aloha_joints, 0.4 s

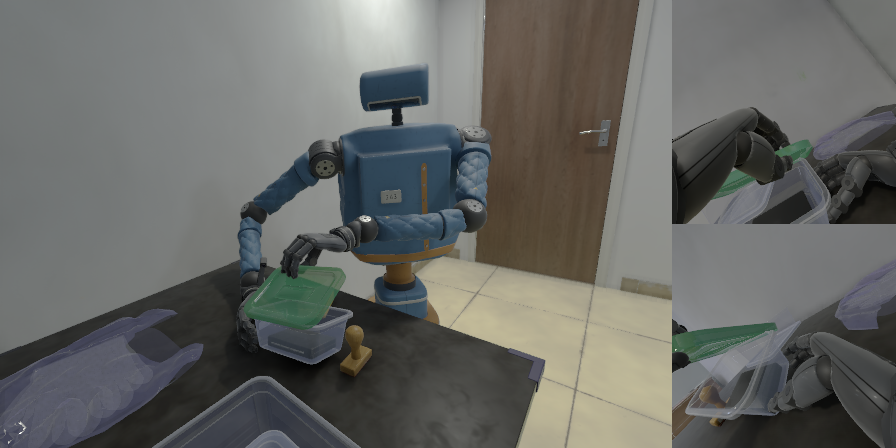R joints -23 57 -4 97 43 21 85, 458 -422 33, 64 74 -21, 77 -63 11, 66, tips 14 17 127, 29 105 122, 6 95 126, -18 102 122. L joints 58 -18 -85 74 -20 -33 78, 427 -364 146, 36 -65 -68, -43 53 -73, 3, tips 18 -43 121, 25 -63 124, 6 -61 123, -14 -61 120. Torso joints 373. Camera 1093 -287 442, -96 5 -28, 8 99 -9
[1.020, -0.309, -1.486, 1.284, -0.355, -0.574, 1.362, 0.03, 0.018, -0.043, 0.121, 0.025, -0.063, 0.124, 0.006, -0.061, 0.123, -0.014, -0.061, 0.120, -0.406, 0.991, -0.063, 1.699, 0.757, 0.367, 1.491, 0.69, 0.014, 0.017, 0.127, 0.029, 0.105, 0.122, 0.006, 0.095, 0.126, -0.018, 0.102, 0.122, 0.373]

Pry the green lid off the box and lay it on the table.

[1.018, -0.312, -1.486, 1.284, -0.352, -0.575, 1.358, 0.00, 0.020, -0.058, 0.114, 0.024, -0.050, 0.119, 0.006, -0.055, 0.121, -0.014, -0.059, 0.119, -0.405, 0.993, -0.066, 1.699, 0.762, 0.359, 1.498, 0.08, 0.019, 0.050, 0.115, 0.026, 0.073, 0.125, 0.006, 0.067, 0.122, -0.017, 0.100, 0.122, 0.373]
